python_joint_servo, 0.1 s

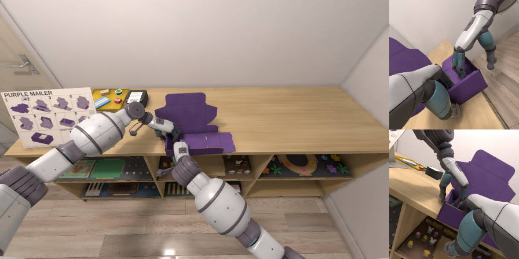R joints 19 13 -46 112 -19 -67 51, 559 83 11, 27 13 -95, 96 4 28, 72, tips 22 12 153, 30 104 155, 6 104 154. L joints 51 41 -53 86 91 -60 -65, 666 142 25, 9 -11 -99, -6 99 -12, 27, tips 21 -34 154, 30 -82 154, 6 -82 154. Torso joints 553. Base. Head 0 48. Camera 123 0 712, 67 0 -74, 0 -100 0
right.servo_j([0.324, 0.227, -0.797, 1.961, -0.336, -1.174, 0.884])
right.gripper.move(0.072)
right.move_thumb(0.022, 0.012, 0.153)
right.move_index(0.030, 0.104, 0.155)
right.move_middle(0.006, 0.104, 0.154)
left.servo_j([0.895, 0.714, -0.929, 1.498, 1.596, -1.047, -1.129])
left.gripper.move(0.027)
left.move_thumb(0.021, -0.034, 0.154)
left.move_index(0.030, -0.082, 0.154)
left.move_middle(0.006, -0.082, 0.154)
torso.move(0.553)
base.move(0.000, 0.000, 0.000)
head.move(0.004, 0.843)

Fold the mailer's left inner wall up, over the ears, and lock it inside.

right.servo_j([0.337, 0.225, -0.785, 1.930, -0.274, -1.181, 0.873])
right.gripper.move(0.074)
right.move_thumb(0.021, 0.012, 0.153)
right.move_middle(0.005, 0.107, 0.157)
left.servo_j([0.900, 0.709, -0.930, 1.488, 1.594, -1.049, -1.133])
left.gripper.move(0.026)
left.move_thumb(0.021, -0.035, 0.153)
left.move_index(0.031, -0.081, 0.154)
torso.move(0.552)
base.move(0.000, 0.000, -0.001)
